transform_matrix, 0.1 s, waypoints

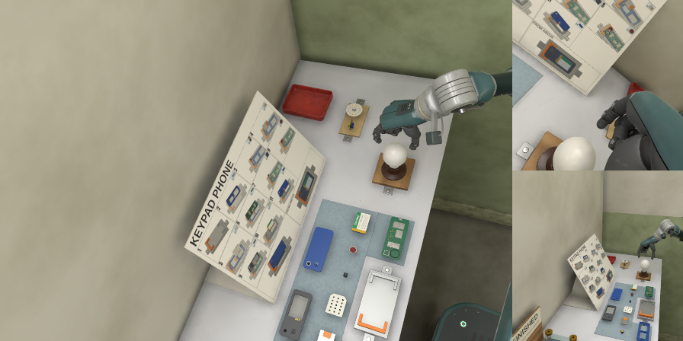R 431 -256 145, 0 1 -100, 99 11 1, 44, tips 15 7 125, 15 87 125, 6 44 74, -10 40 66, -21 39 60. Base. Camera 249 381 1148, 39 -38 -84, -87 -45 -20
matrix: -0.114 0.993 0.004 0.431 0.993 0.114 0.007 -0.256 0.006 0.005 -1.000 0.145; gripper: 0.044; thumb: 0.015 0.007 0.125; index: 0.015 0.087 0.125; middle: 0.006 0.044 0.074; ring: -0.010 0.040 0.066; little: -0.021 0.039 0.060
base: 0.000 0.000 0.000

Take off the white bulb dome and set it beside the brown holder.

matrix: -0.098 0.995 0.002 0.431 0.995 0.098 0.007 -0.257 0.007 0.002 -1.000 0.127; gripper: 0.043; thumb: 0.015 0.007 0.124; index: 0.016 0.087 0.126; ring: -0.010 0.041 0.066
